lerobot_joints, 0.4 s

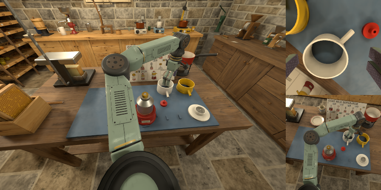R joints -16 110 89 78 70 95 70, 753 -240 138, 0 0 -100, -73 68 1, 120. Torso joints 616. Base. Head -5 45. Camera 237 -7 528, 70 -6 -71, -9 -100 0
{"j1.pos": -16.4, "j2.pos": 110.2, "j3.pos": 88.9, "j4.pos": 78.0, "j5.pos": 70.3, "j6.pos": 95.4, "j7.pos": 70.3, "grip.pos": 100, "t1.pos": 616.4, "forward.pos": 0.0, "left.pos": 0.0, "turn_left.pos": 0.0, "pan.pos": -4.9, "tilt.pos": 45.0}

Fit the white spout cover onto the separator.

{"j1.pos": -12.6, "j2.pos": 109.3, "j3.pos": 91.5, "j4.pos": 73.4, "j5.pos": 71.6, "j6.pos": 94.2, "j7.pos": 64.2, "grip.pos": 100, "t1.pos": 616.4, "forward.pos": 0.0, "left.pos": 0.0, "turn_left.pos": 0.0, "pan.pos": -4.9, "tilt.pos": 45.0}
